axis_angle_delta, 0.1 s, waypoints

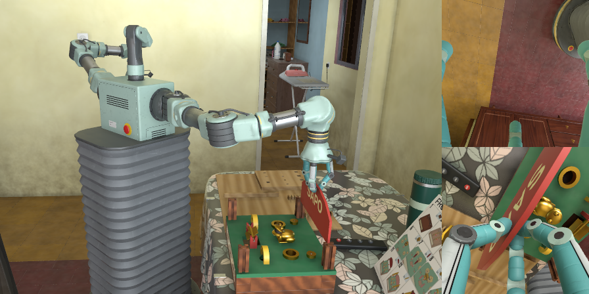R 126 -756 256, 2 -3 -100, -74 67 -3, 1, tips 0 -13 146, 6 5 145, -5 4 146. L 361 501 338, 0 0 -100, 0 -100 0, 142, tips 0 82 147, 71 -41 147, -71 -41 147. Base. Camera -886 -1298 737, 70 65 -30, 68 -73 1

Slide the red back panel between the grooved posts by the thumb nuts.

right position: 0.0 0.0 -1.5; rotation: -0.04 -0.28 0.96 0.2; gripper: 1.8; thumb: 0.0 2.1 -1.3; index: -2.3 -1.5 -1.9; middle: 2.3 -1.5 -2.0
left position: 0.0 0.1 0.0; rotation: -0.53 -0.80 -0.30 0.1
base: 0.0 0.0 0.0
